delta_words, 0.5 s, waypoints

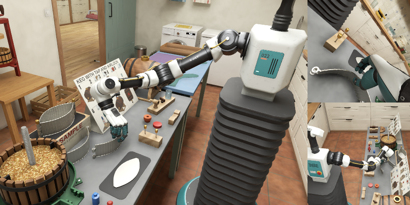R -117 609 778, -8 99 -15, 87 -1 -49, 20, tips 15 30 124, 24 64 125, 6 65 125, -10 41 66, -22 39 60. Base. Camera 683, 4 48 88, 100 -8 0

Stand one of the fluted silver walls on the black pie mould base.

R down 22 away 1 tipaway 0 close 16t500509500i500493500m500491500r500500500l500500500 B500500500
